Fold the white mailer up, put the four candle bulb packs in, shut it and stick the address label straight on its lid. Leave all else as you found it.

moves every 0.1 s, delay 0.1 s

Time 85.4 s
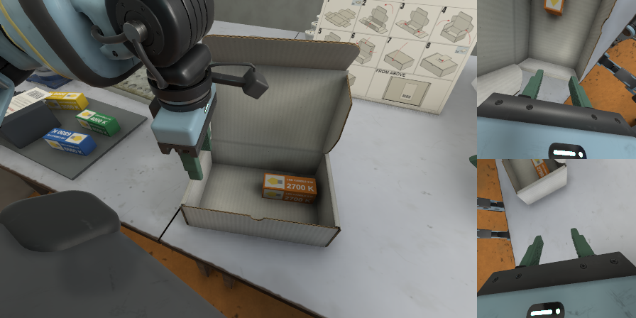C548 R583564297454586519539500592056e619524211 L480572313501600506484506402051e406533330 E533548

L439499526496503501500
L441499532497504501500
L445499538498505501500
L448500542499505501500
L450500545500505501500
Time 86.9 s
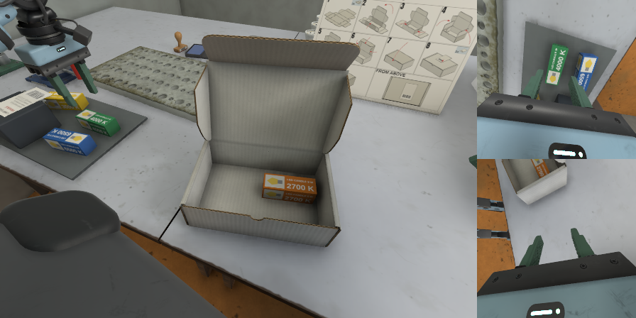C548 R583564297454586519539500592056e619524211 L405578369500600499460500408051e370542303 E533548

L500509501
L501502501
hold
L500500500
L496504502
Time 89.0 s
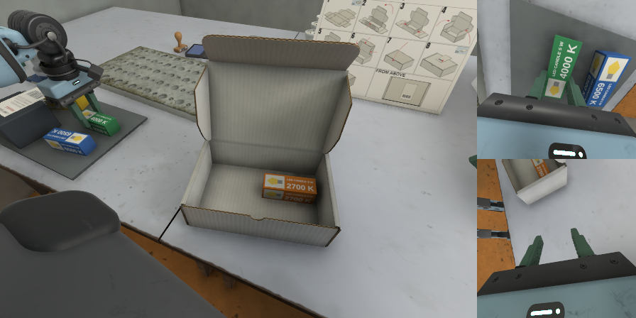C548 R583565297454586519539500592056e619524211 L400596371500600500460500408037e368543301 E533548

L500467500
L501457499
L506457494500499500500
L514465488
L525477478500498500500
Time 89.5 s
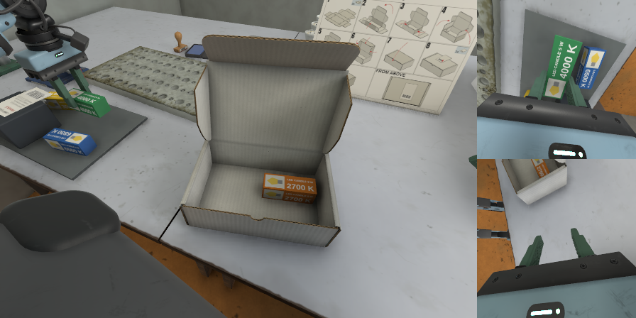C548 R583565297454586519539500592056e619524211 L401578370500600500461500408037e369542302 E533548

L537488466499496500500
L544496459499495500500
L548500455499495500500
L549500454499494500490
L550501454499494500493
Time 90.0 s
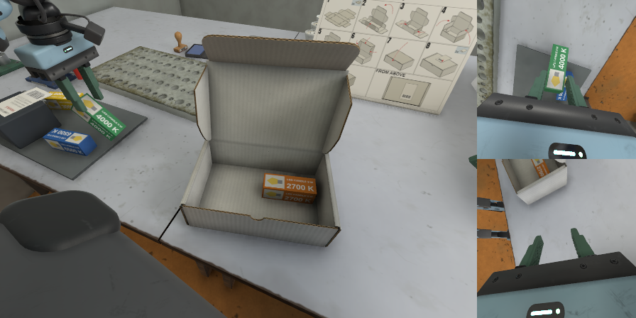C548 R583565297454586519539500592056e619524211 L421572352500600501468500405037e368541301 E533548

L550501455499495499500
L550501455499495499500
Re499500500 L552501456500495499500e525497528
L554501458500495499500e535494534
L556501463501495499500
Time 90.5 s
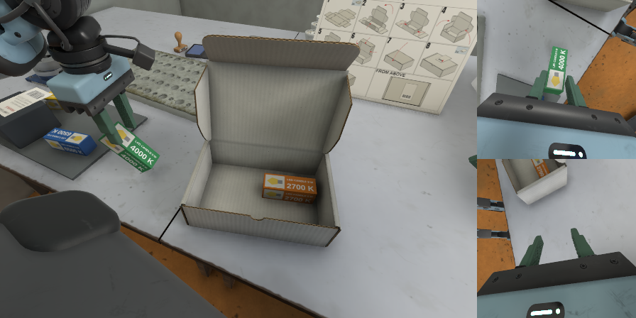C548 R583565297454586519539500592056e619524211 L448572328500600501477501403036e377541311 E533548

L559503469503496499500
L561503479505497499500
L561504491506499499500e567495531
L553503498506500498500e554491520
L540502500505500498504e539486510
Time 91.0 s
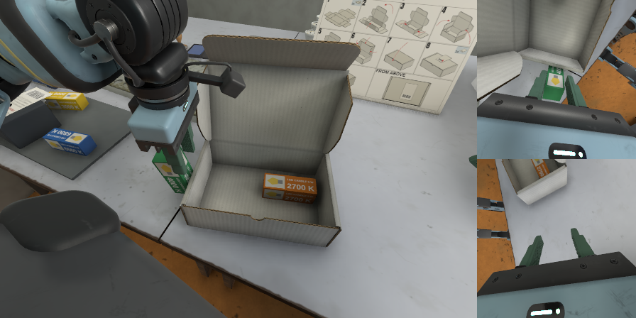C548 R583564297454586519539500592056e619524211 L480573314500600508484508402037e408538331 E533548

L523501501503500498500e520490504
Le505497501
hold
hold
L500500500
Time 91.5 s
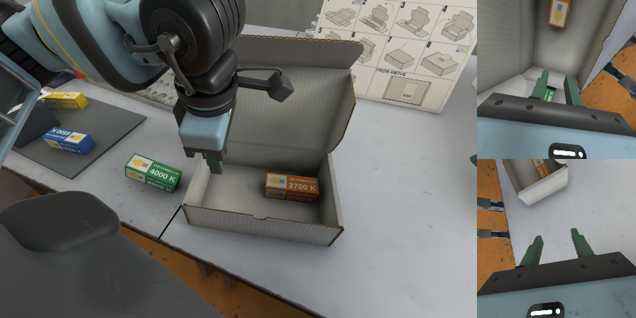C548 R583564297454586519539500592056e619524211 L491573314502599513484513402031e419534334 E533548

hold
L495501498499500500525
L484504494496500501500
L469507491493500502500
L455508492491500501500
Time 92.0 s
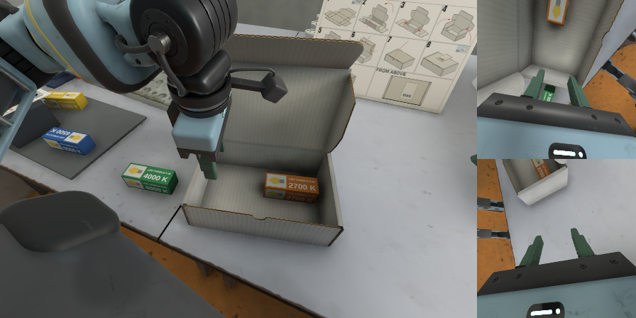C548 R583564297454586519539500592056e619524211 L488574313502599511484511402053e416535333 E533548

L447508496492500501500
L443506504
L446506513499501501500
L454512521499502501500
L464518526499503500500
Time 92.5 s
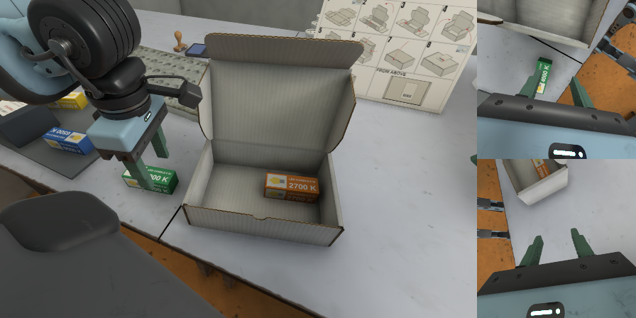C548 R583564297454586519539500592056e619524211 L461578313500600501483501401056e385540319 E533548

L475519525500504500500
L485514518
L494507509
hold
hold
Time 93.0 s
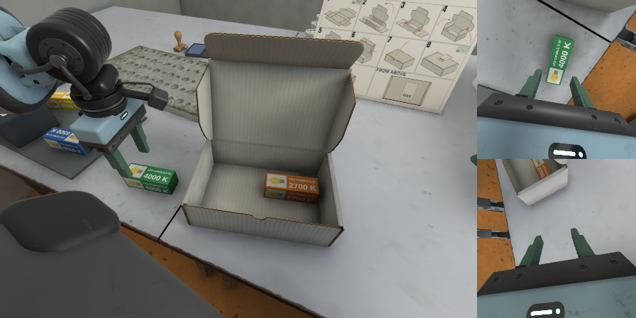C548 R583564297454586519539500592056e619524211 L448585324500600500479500402056e374542308 E533548

hold
hold
L500512500500501500496
L500525501
L500529501
L500525500
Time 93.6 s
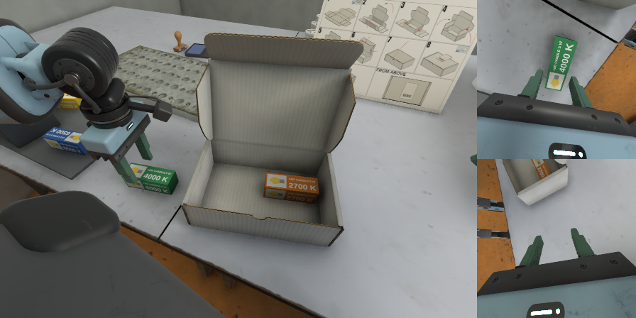C548 R583564297454586519539500592056e619524211 L448592324500600500478500402052e373543307 E533548

L500515499
L500505500
hold
L500500500
L500500500500500500475
hold
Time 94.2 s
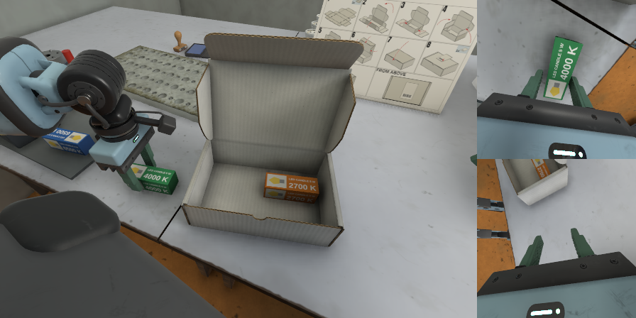C548 R583564297454586519539500592056e619524211 L448598324500600500478500402052e373544307 E533548

hold
hold
L500498499
L500489498
L500477496
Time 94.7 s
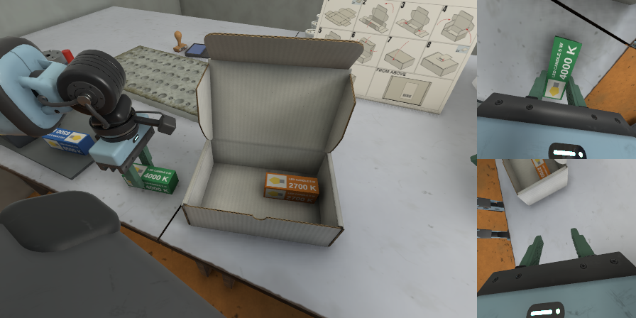C548 R583564297454586519539500592056e619524211 L448597324500600500478500402036e373544307 E533548

L502465488500498500500
L504459480500496500500
L509462479500496501500
Re499500500 L515469481499497501500e518491519
L528480484
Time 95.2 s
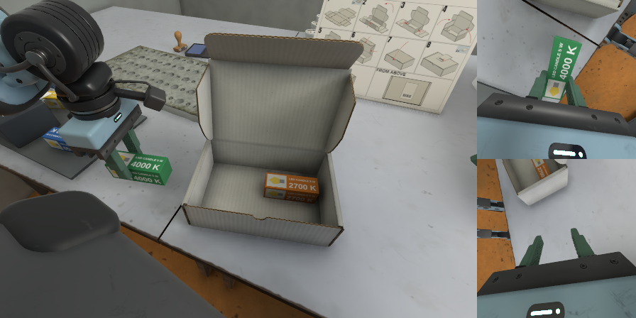C548 R583564297454586519539500592056e619524211 L450580317500600501482501402036e375542310 E533548

L540490487
L551497490500500500500
L557498494502500499500e562493536
L558499500505500498500e562490528
L554499507508500498500
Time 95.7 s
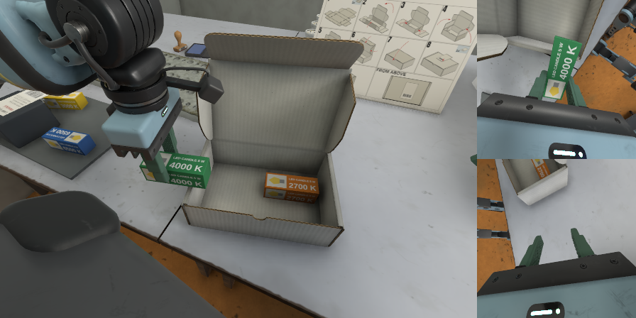C548 R583564297454586519539500592056e619524211 L473574310499600501483501401036e401537328 E533548

L542499510509500498500
L529499509508500498500
L514499506
hold
L500500501
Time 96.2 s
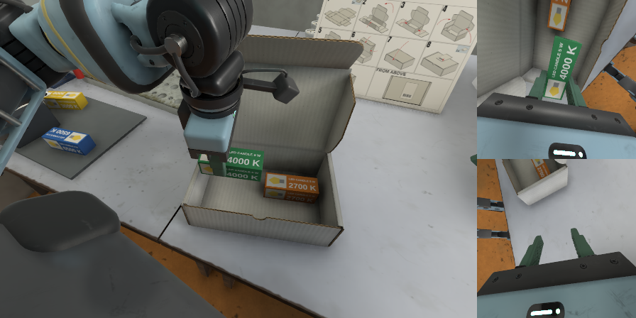C548 R583564297454586519539500592056e619524211 L493573314502599514484514402036e421534334 E533548

hold
L500502501
L500511504
L501522508
L502532513
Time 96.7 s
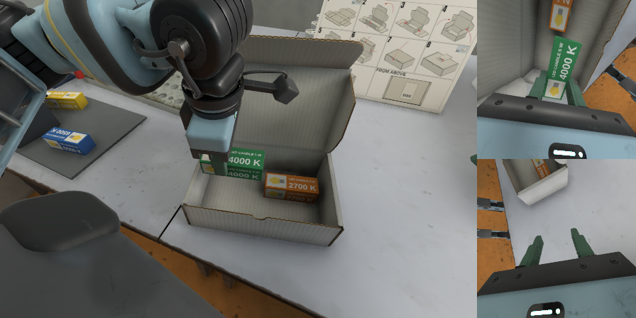C548 R583564297454586519539500592056e619524211 L493575315502599514484514402036e421536334 E533548

L502537515
L501533512
L501526508e497510499
L501521504e499506499
L500515502
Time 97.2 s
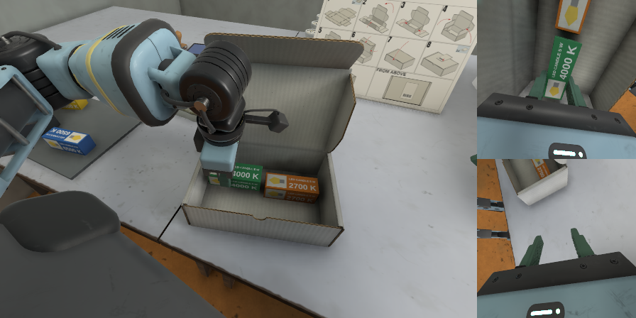C548 R583564297454586519539500592056e619524210 L494592321502599513484514402036e419544334 E533548

L500508501
hold
hold
L500501500500500500514
hold
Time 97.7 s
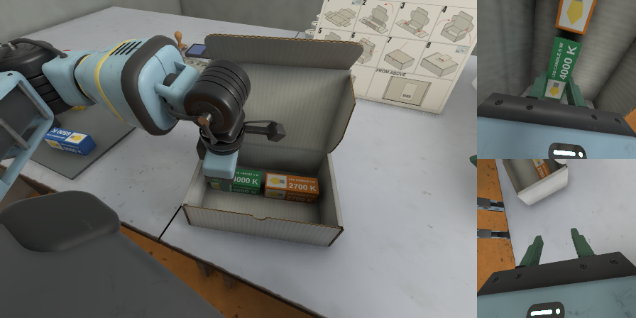C548 R583564297454586519539500592056e619524211 L494597322502599514484514402036e418546334 E533548

hold
hold
L500492499
L500480496
L499466491
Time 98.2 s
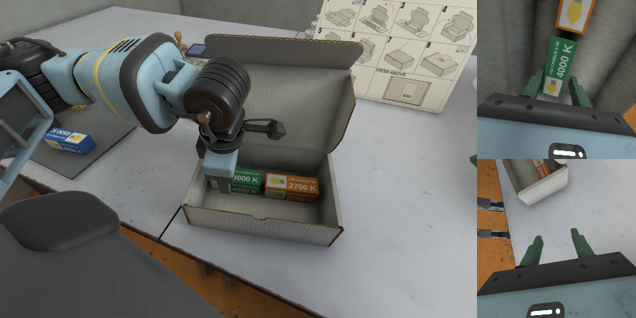C548 R583564297454586519539500592056e619524211 L494594321502599514484514402050e418546334 E533548

L497456485
L490456482499499500500
L480466484498500501500
L466475487496500501500e470487491
Re500500500 L451481489494500501500e452492484
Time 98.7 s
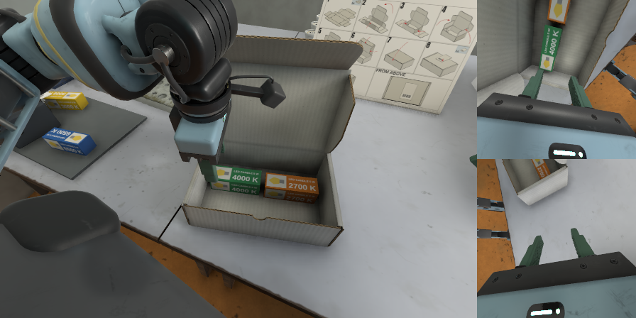C548 R583564297454586519539500592056e619524211 L487574313502599512484512402050e417537334 E533548

L442485495493500501500e440500476
L439488506493499501500e435506467
L440492518495499501500e439509462
L443495529496498501500e447510460
L446497537
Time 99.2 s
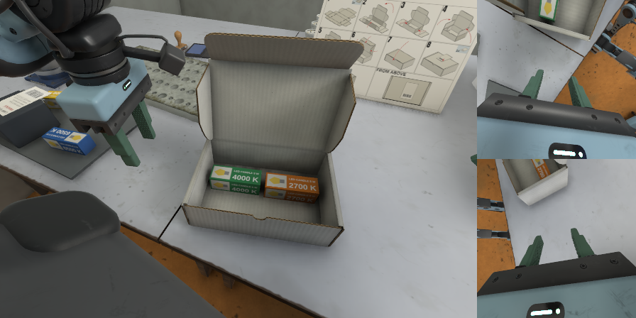C548 R583564297454586519539500592056e619524211 L457567317501600502485502401050e386537319 E533548

L449499543499498501500
L451500546500498501500
L451501548500498501500
L453501547500498501500
L453501547501498501500
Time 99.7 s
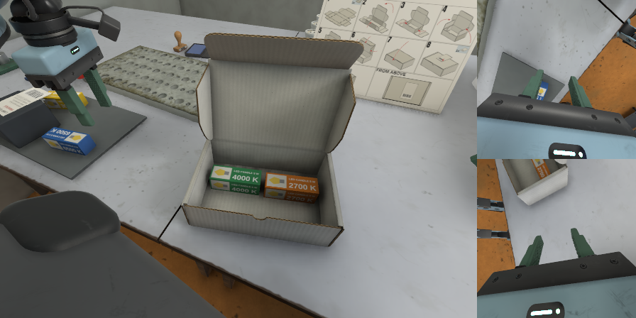C548 R583564297454586519539500592056e619524211 L430566340501600499488499401050e370541303 E533548

L453501548501498501500
L452501548501498500500
L452501548501498500500
L453501548501498501500
L454502547500498501500
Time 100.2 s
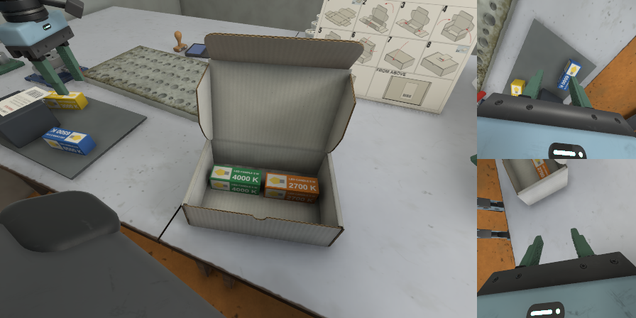C548 R583564297454586519539500592056e619524211 L405566366501600500492500400050e369541302 E533548

L455502546501498501500
Re499500500 L459503542501498501500e521494522
Re499500500 L465504535e521490521
L470504530501499502500e523489520
L474508526501498502500
